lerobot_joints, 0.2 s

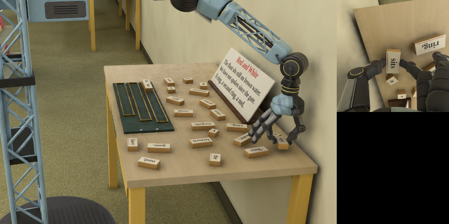R joints 19 96 -46 39 55 60 150, 794 -474 45, -4 1 -100, -94 34 4, 31, tips 0 -28 176, 30 108 169, 0 26 178, -30 107 170. Torso joints 784. Base. Camera -131 -1734 754, 33 87 -38, 94 -35 2
{"j1.pos": 18.5, "j2.pos": 96.1, "j3.pos": -45.8, "j4.pos": 39.0, "j5.pos": 54.9, "j6.pos": 60.4, "j7.pos": 150.1, "grip.pos": 20, "thumb_x.pos": 0.0, "thumb_y.pos": -28.3, "thumb_z.pos": 175.5, "index_x.pos": 30.3, "index_y.pos": 107.7, "index_z.pos": 169.2, "middle_x.pos": 0.0, "middle_y.pos": 25.8, "middle_z.pos": 178.0, "ring_x.pos": -30.3, "ring_y.pos": 107.0, "ring_z.pos": 169.9, "t1.pos": 784.2, "forward.pos": 0.0, "left.pos": 0.0, "turn_left.pos": 0.0}

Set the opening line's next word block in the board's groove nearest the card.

{"j1.pos": 13.4, "j2.pos": 91.2, "j3.pos": -44.1, "j4.pos": 51.4, "j5.pos": 56.1, "j6.pos": 56.4, "j7.pos": 137.3, "grip.pos": 11, "thumb_x.pos": 0.0, "thumb_y.pos": -20.6, "thumb_z.pos": 173.3, "index_x.pos": 30.3, "index_y.pos": 99.7, "index_z.pos": 174.2, "middle_x.pos": 0.0, "middle_y.pos": 11.7, "middle_z.pos": 173.9, "ring_x.pos": -30.3, "ring_y.pos": 99.0, "ring_z.pos": 174.9, "t1.pos": 784.3, "forward.pos": 0.0, "left.pos": 0.0, "turn_left.pos": 0.0}
